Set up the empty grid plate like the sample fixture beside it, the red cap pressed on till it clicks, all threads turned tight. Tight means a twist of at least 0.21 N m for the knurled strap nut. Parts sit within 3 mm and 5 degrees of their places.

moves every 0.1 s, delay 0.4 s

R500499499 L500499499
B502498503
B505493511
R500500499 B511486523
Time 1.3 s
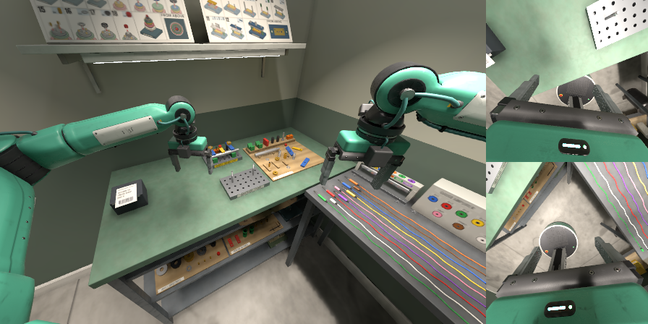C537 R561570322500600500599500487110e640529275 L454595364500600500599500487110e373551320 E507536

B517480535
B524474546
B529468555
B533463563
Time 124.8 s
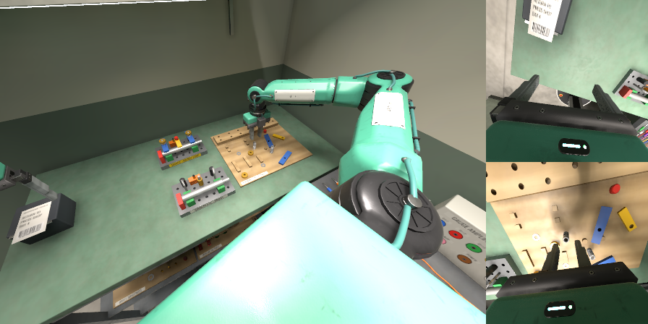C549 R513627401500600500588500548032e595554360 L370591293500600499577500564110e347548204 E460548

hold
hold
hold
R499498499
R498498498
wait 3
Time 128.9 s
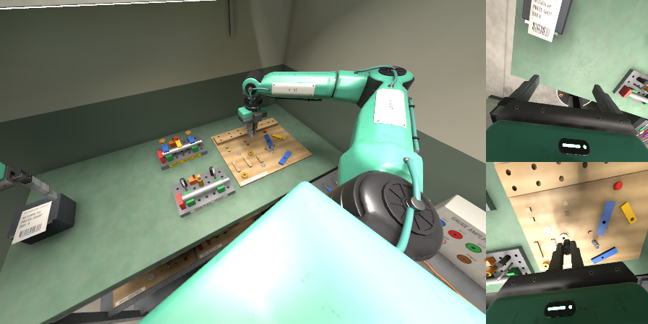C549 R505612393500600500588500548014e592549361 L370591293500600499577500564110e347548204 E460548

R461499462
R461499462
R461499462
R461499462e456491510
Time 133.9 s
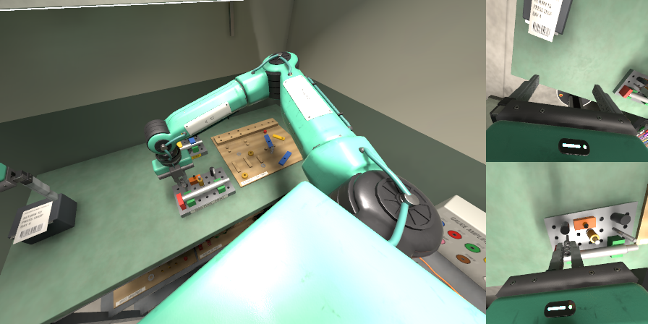C549 R443625337499600501588500548014e525546373 L370591293500600500577500564110e347548204 E460548

R500476499
R500478500
R500481500
R501488499
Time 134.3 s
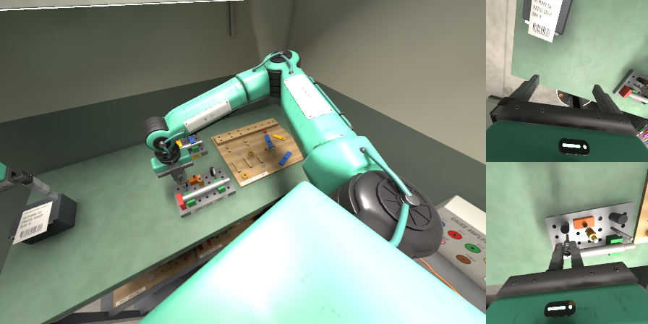C549 R443621336500600501588500548014e526544372 L370592293500600499577500564110e347548204 E460548

R501494499
hold
hold
hold
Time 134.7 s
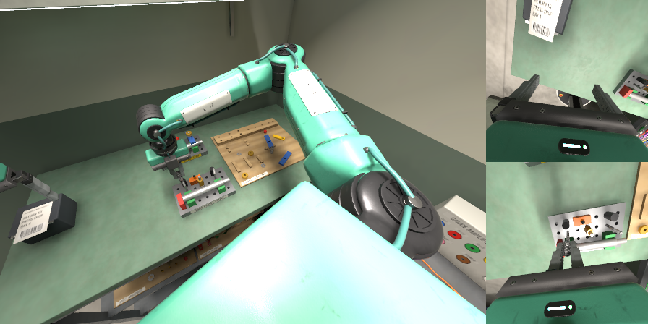C549 R443614337499600501588501548014e527541372 L370592293500600500577500564110e347548204 E460548

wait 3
R503502498
R504504497500501500500
R504505497
R502505499
R501508500
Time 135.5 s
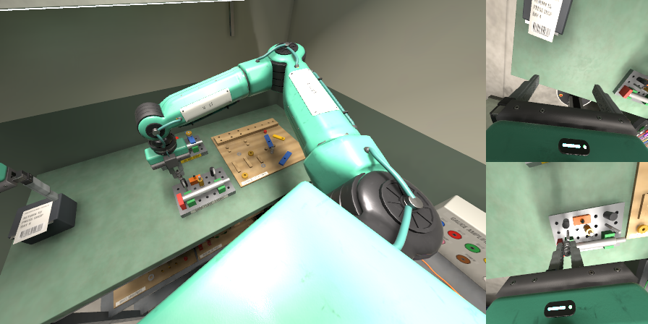C549 R443614336499600501588500548014e527541372 L370592293500600500577500564110e347548204 E460548

R501512500
R501517499e495508500
R501526499e493512500
R501534500e494516501
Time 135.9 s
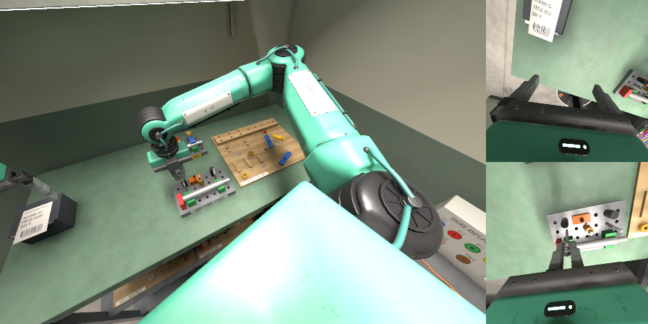C549 R444617336499600501588500547014e527542372 L370592293500600500577500564110e347548204 E460548

R501544500
R498501503500500500500
hold
R499476500502500502500
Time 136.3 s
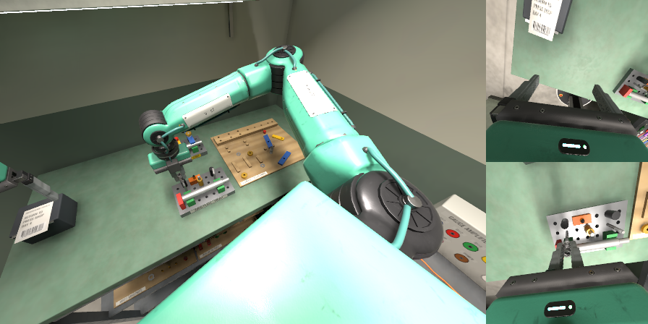C549 R442618337498600503588501547014e525543374 L369591294500600500577500564110e346548206 E460548

hold
hold
R501494501
R501489501
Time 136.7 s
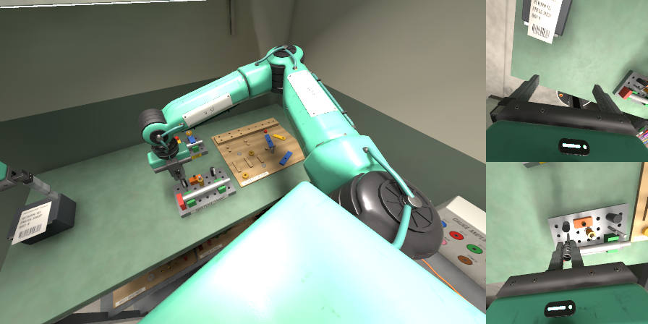C549 R443618336498600502588501547014e527542372 L370591293500600499577500564110e347548203 E460548

R501487499
R501490498
R501494499
hold
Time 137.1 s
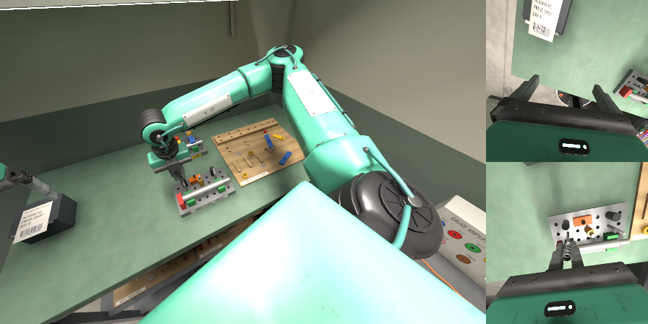C549 R443616336498600502588500547014e527541372 L370592293500600499577500564110e347548204 E460548

hold
hold
hold
hold
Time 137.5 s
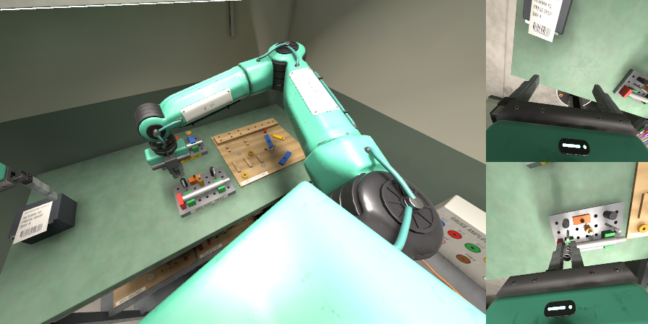C549 R443613336498600502588501547014e527540372 L370591293500600500577500564110e347548204 E460548

hold
R503500497499500500500
R504501495498500499500
R504501495498500499500
R503500496499500499500
R503500497
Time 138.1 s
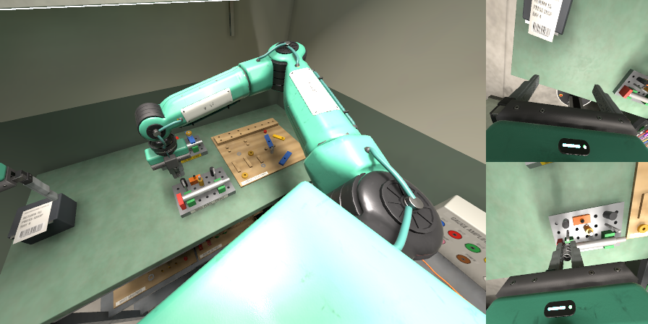C549 R443613336498600502588501547014e528540372 L370592293500600500577500564110e347548204 E460548

hold
hold
R501499500
hold
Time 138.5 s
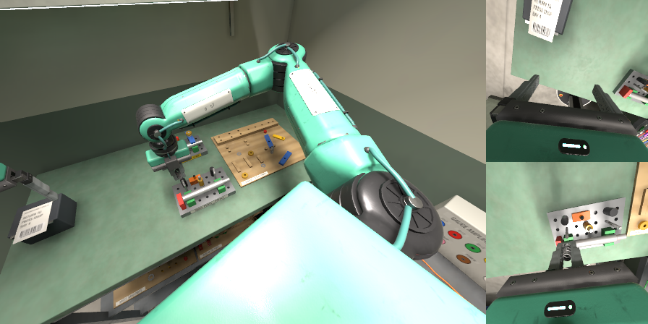C549 R444614334500600500588500547014e528541372 L370592293500600500577500564110e347548204 E460548

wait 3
R501503499
R501507499
R501509500
R500509500
R500514499e497506501
R501520499e496509501
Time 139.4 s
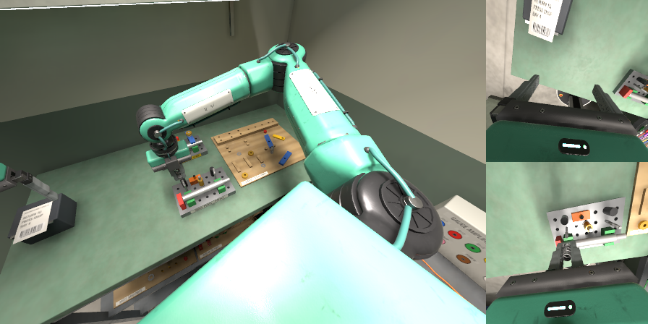C549 R444615334500600500588500547014e527542372 L370592293500600500577500564110e347548204 E460548

R501524499e495512501
R501529500e495516501
R501538500e494520501
R501534504
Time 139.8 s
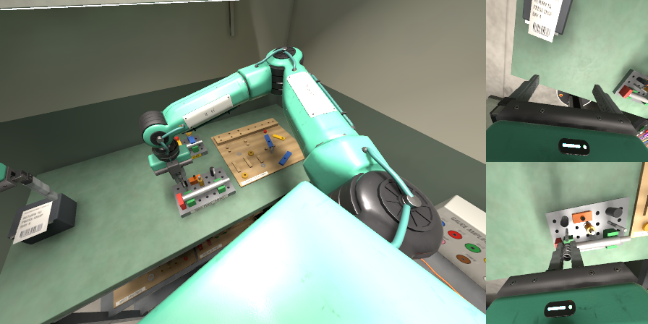C549 R444620334500600500588500547014e526544372 L370592293500600500577500564110e347548204 E460548

R501527503
R501515503
hold
hold
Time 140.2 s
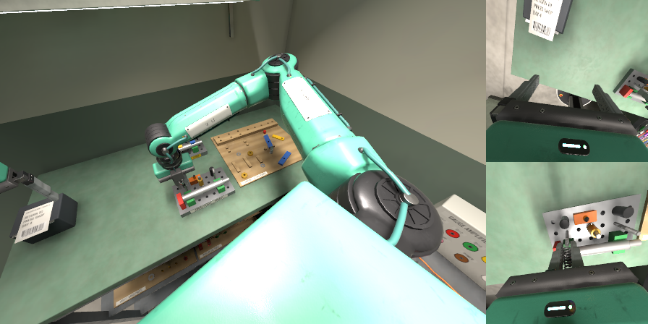C549 R444629334499600500588500547015e524549374 L369592294500600500577500564110e347548205 E460548

hold
R501492503
R501483503500500500500
R500476503
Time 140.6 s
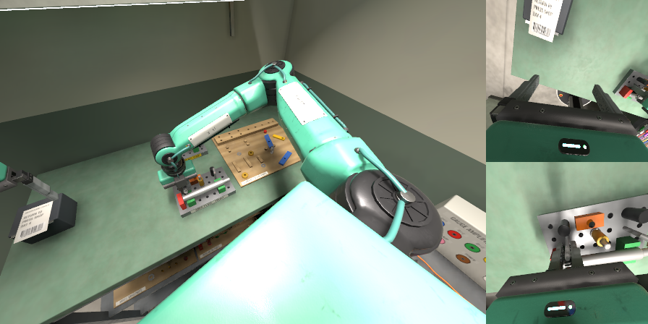C549 R444635334500600500588500547014e524551373 L370592293500600500577500564110e347548204 E460548

R500474503
R500473503
R501474501
R501475499
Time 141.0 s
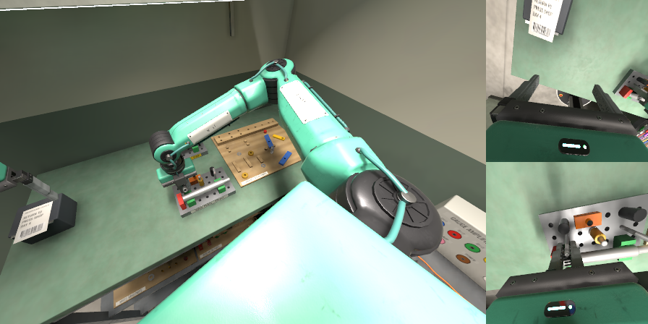C549 R444630334500600499588500547014e525549373 L370592293500600500577500564110e347548204 E460548

R501476499
R501479499e502488499
R501483499
R501491499
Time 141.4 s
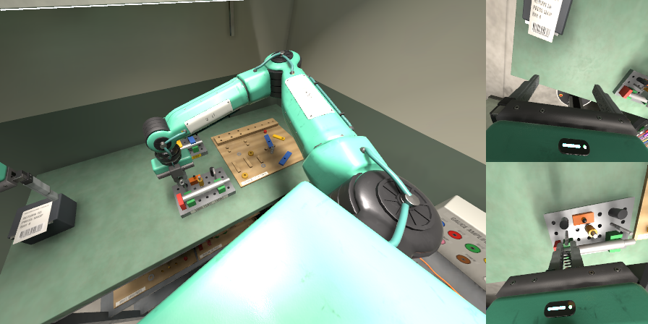C549 R444620334500600500588500547014e527544372 L370592293500600499577500564110e347548204 E460548

hold
hold
hold
hold
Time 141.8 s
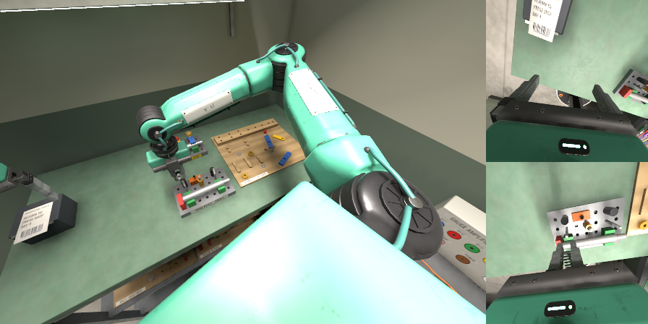C549 R444614334500600500588500547014e527540372 L370592293500600500577500564110e347548204 E460548

hold
R495501496
R487502492
R475502486
R466502482
R460503478
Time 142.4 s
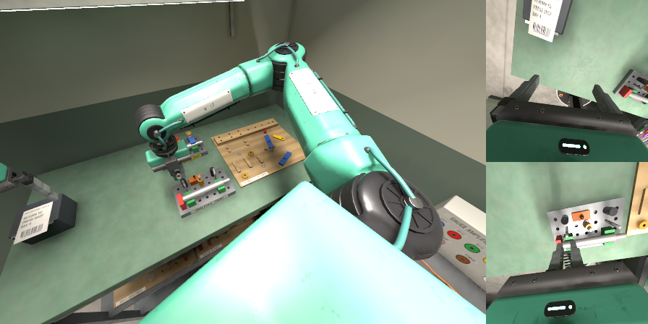C549 R443614334500600500588500547014e526541372 L370592293500600500577500564110e347548204 E460548

R459505476e454503484
R462515478
R468527482501500501500
R477539487
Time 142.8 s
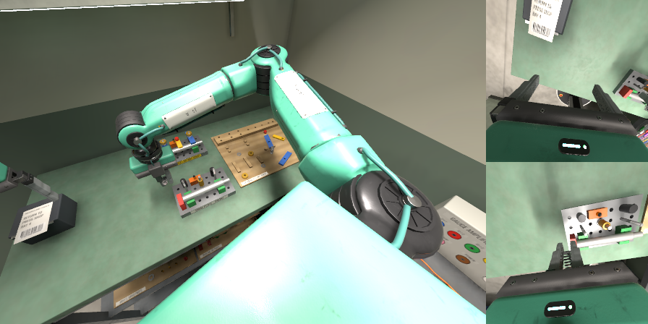C549 R430615327500600500588500547014e511542368 L370592293500600499577500564110e347548204 E460548

R485544492
R493543495
R497538497
R500527499
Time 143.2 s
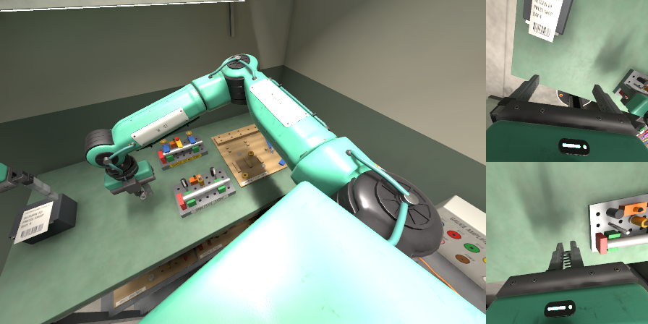C549 R416626320500600500588499547014e495548362 L370592293500600500577500564110e347548204 E460548

R501516500
R502509500
R501507500
R501505500
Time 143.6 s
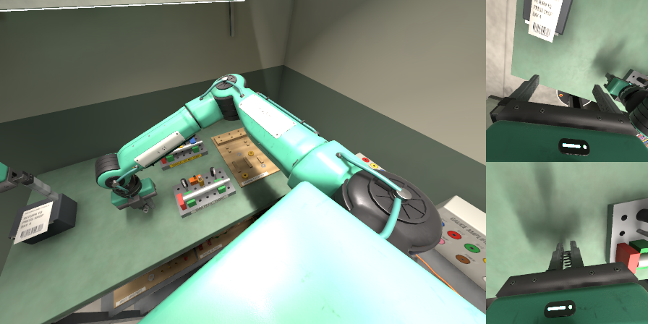C549 R413642318500600500588500547014e491557360 L370592293500600500577500564110e347548204 E460548

R501504500
hold
hold
hold
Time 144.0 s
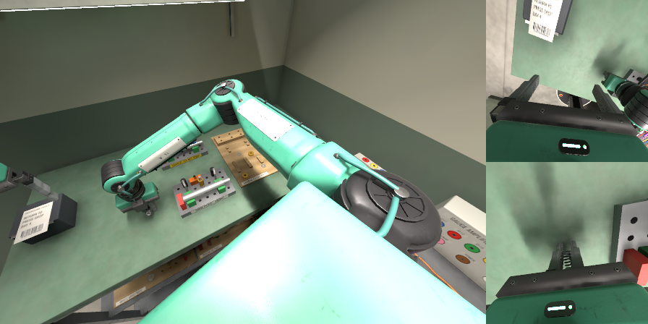C549 R413645318500600500588500547014e491560360 L370592293500600500577500564110e347548204 E460548

hold
hold
R502499500
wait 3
R501499500500500500510
R501499500500500500509
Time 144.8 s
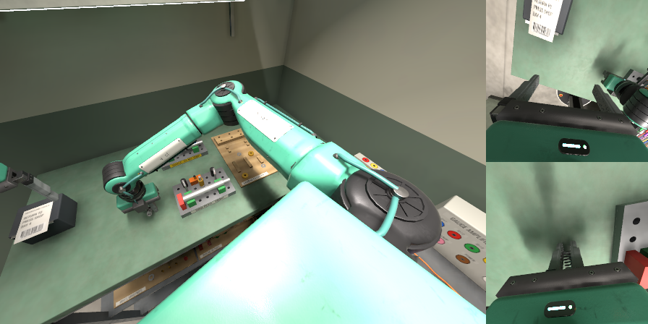C549 R413646318500600500588500547014e491560360 L370592293500600500577500564110e347548204 E460548

hold
hold
hold
hold
hold
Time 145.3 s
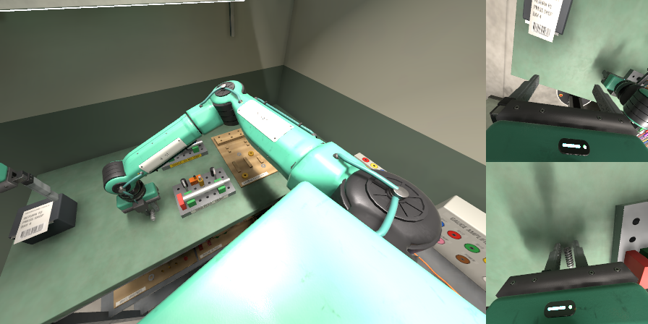C549 R413646318500600500588500547023e491560360 L370592293500600500577500564110e347548204 E460548

hold
R502495500
R502488500
R501481500
R501477499e501486500 Le500500502
R501478499
R502483500
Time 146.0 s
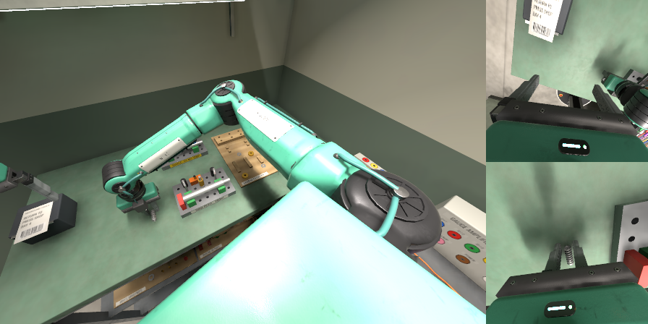C549 R413644318500600500588500547023e491559360 L370592293500600500577500564110e347548204 E460548

R502490500
R501495500
R501498500
hold
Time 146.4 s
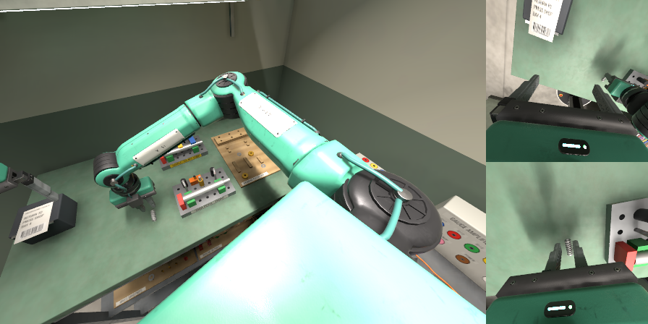C549 R413636318500600500588500547023e492554361 L370592293500600500577500564110e347548204 E460548

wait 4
R503494498501500501508
R503490496503500502500
R503491496508500504500
R503496497514500507500
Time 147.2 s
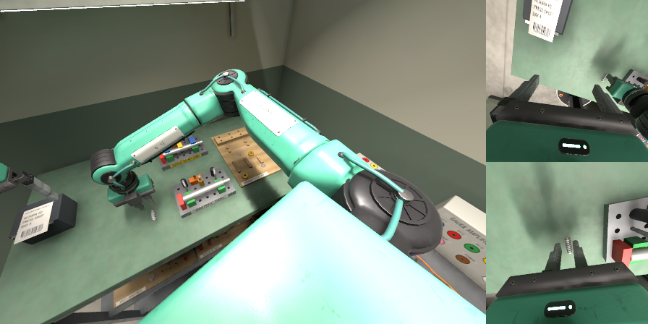C549 R413635318500600500588500547023e492553361 L370592293500600500577500564110e347548204 E460548

R503498497518500510500
R503499496521500512500
R503500495522500512500
R503501495522500512500
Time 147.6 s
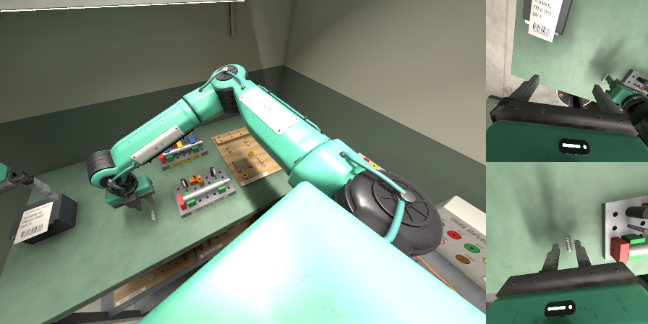C549 R414632317494599512588500547031e491548360 L370592293500600500577500564110e347548204 E460548

R504503496520501511500
R504504497517501509500
R503507497510500505500
R503509497
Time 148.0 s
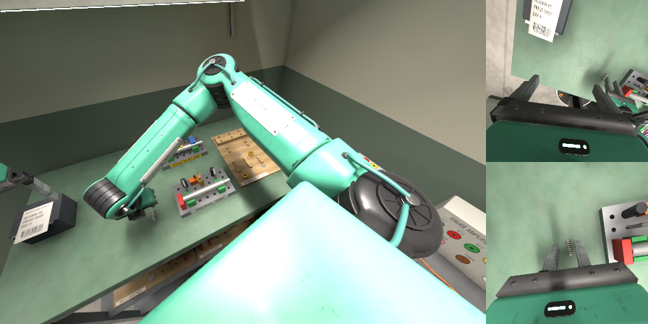C549 R415633316479589541588500547031e483543354 L370592293500600500577500564110e347548204 E460548

R503506498
R502502499
hold
hold
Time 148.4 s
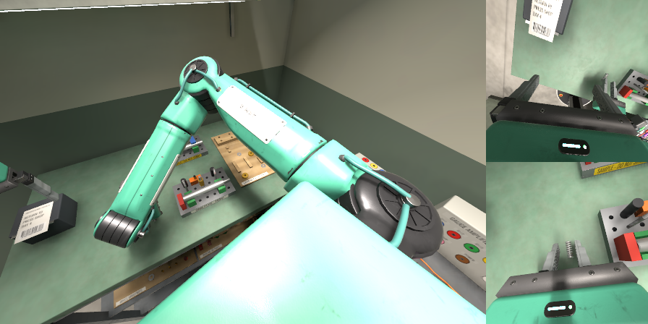C549 R416636314472579555589500546031e477544349 L370592293500600500577500564110e347548204 E460548

hold
R501499500500500501500
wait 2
R502505500
R502512500500499500500
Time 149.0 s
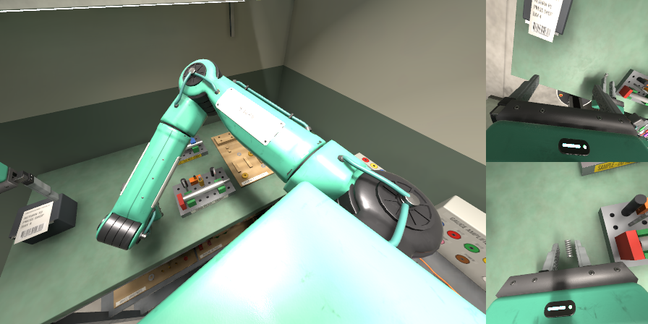C549 R416637314472579554589500546031e477544349 L370592293500600500577500564110e347548204 E460548

R502516500
R501515500
R501512500
R502508500
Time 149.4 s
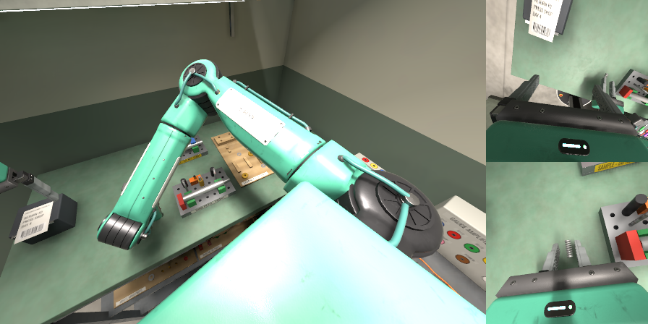C549 R416638314471579554589500546031e477546349 L370592293500600500577500564110e347548204 E460548

R502503500
hold
R501499500
hold
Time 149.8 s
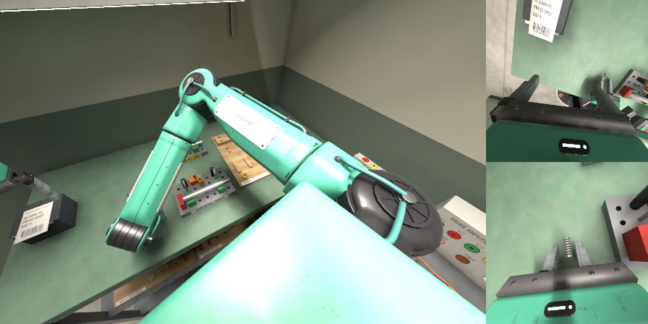C549 R416644314471579554588500547031e476550348 L370592293500600500577500564110e347548204 E460548

hold
R501499500500500500469
hold
hold
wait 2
